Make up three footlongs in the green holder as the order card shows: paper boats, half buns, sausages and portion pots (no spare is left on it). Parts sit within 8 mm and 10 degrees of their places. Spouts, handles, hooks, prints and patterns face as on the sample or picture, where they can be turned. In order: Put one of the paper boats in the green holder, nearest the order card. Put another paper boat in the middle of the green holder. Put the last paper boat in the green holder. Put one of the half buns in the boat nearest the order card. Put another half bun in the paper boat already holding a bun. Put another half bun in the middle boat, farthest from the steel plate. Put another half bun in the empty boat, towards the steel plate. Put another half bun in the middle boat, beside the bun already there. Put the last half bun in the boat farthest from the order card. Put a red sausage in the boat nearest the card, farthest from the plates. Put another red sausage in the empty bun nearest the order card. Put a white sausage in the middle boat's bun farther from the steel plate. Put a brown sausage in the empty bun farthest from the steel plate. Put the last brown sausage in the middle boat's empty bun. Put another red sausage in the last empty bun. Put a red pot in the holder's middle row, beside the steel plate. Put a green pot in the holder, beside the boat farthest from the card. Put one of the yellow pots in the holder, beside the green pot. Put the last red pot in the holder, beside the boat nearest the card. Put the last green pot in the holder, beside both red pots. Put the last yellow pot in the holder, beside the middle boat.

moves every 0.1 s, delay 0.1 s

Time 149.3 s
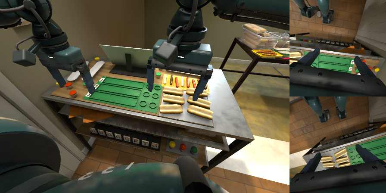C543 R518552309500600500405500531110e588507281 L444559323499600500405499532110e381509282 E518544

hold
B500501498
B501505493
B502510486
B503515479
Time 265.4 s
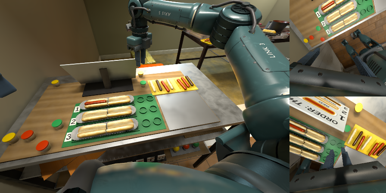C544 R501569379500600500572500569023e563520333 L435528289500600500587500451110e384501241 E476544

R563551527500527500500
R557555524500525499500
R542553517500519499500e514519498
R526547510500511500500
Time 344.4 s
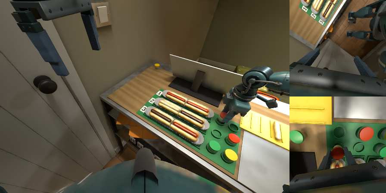C544 R591606328500600500463500407039e629530265 L465528310500600500478500402109e398497284 E500544

R500506499
R500508499
R500507499
R500506500
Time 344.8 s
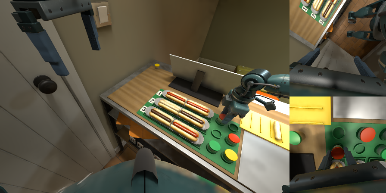C544 R591609327500600500463500407039e628531266 L465528310500600500478500402109e398497284 E500544

R500504500
R500502500500500500509
hold
hold
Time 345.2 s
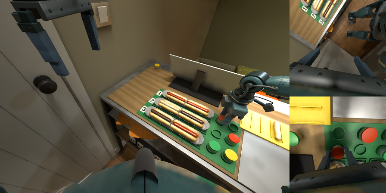C544 R591610328500600500463500407048e628531266 L465528310500600500478500402109e398497284 E500544

hold
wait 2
R500495500
R500487500
R500474500
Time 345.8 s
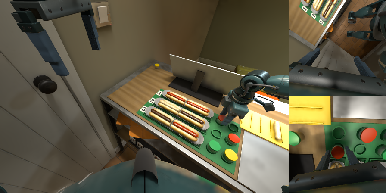C544 R591607327500600500463500407048e629531265 L465528310500600500478500402109e398497284 E500544

R499462500
R499456500
R500455500e500489496
R501455500e499486497
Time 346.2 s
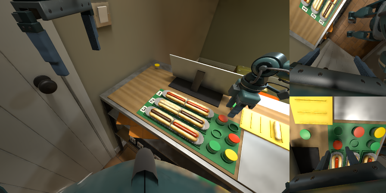C544 R591589327500600500463500407048e629527262 L465528310500600500478500402109e398497284 E500544

R501455502
R505455505500501502500
R511455509501503504500
R522457517503507507500
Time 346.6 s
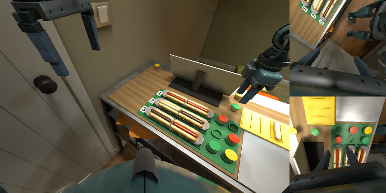C544 R593569329497600501461500408048e629523262 L465528310500600500478500402109e398497284 E500544

R532462525505510510500
R538477529507511512500
R539495530507511512500
R535512527506510510500
